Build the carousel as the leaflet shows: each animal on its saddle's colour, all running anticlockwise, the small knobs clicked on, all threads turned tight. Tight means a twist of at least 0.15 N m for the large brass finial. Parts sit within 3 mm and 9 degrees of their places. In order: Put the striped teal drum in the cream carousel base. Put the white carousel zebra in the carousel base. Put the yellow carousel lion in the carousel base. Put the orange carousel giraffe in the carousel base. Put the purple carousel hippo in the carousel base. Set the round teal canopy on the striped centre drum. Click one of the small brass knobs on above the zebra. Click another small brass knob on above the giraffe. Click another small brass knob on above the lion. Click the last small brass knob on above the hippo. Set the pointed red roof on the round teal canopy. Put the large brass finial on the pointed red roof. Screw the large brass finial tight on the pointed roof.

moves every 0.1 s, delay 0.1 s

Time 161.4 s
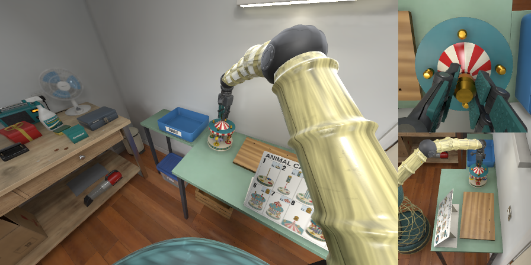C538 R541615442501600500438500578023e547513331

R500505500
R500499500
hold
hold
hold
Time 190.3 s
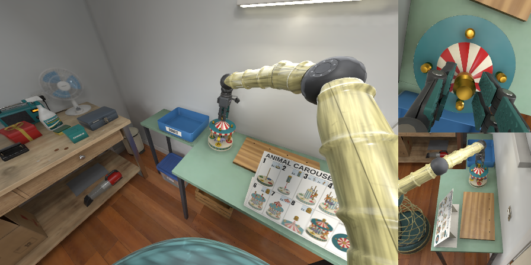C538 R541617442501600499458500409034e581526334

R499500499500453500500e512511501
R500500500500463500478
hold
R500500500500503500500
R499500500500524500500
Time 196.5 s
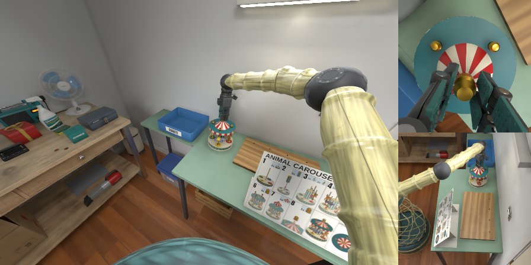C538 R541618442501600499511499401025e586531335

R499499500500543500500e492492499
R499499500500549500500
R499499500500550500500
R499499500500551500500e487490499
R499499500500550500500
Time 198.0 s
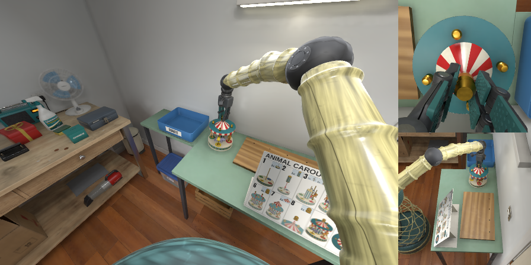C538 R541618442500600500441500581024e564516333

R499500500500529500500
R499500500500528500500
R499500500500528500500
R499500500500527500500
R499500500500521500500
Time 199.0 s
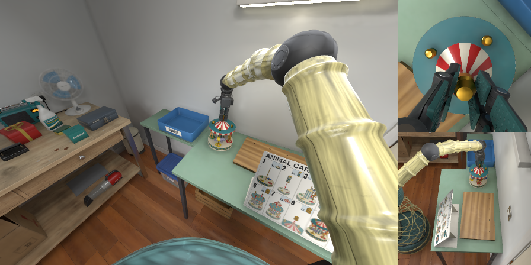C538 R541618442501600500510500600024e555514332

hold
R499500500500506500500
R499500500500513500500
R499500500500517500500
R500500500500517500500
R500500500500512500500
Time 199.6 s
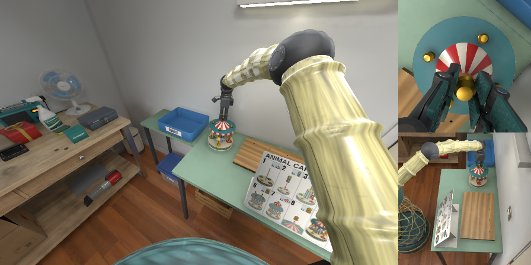C538 R541618442501600500524500597024e553514332

hold
hold
R500500500500500500536
R500499500500499500500
R500492500
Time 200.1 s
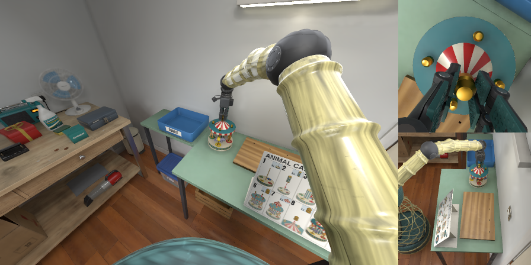C538 R541618442501600500534500594024e551514332

R500484499
R499473498
R499465494500500500540e502482489
R501464484500500500540e504471482
R502468471500500500540e504463475
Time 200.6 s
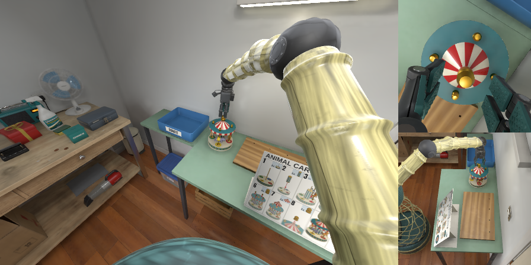C538 R541605441501600500533500594083e552505326

R502476459e504458468
R503485453e504459466
R503491453e503463467
R503494457e503469471
R502497466e503478478
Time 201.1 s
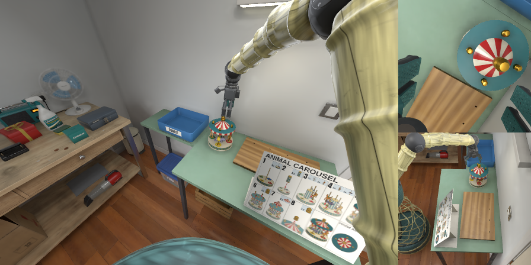C538 R542596421501600501533499594111e553487312

R501498477e502486486
R500500489e501494494
hold
R500500500
hold
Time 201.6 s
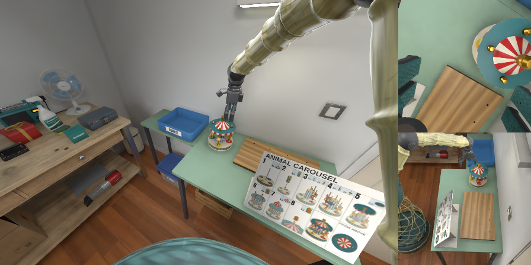C538 R543595410501600500533499594111e554480305

hold
hold
hold
hold
hold
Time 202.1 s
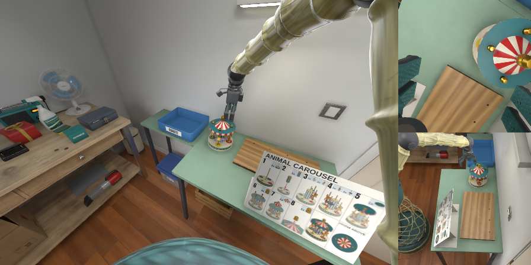C538 R543595410500600500533500594111e554480305

hold
hold
hold
hold
hold
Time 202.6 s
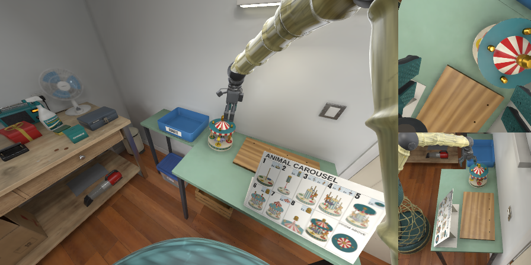C538 R543595410500600500533500594111e554480305

done
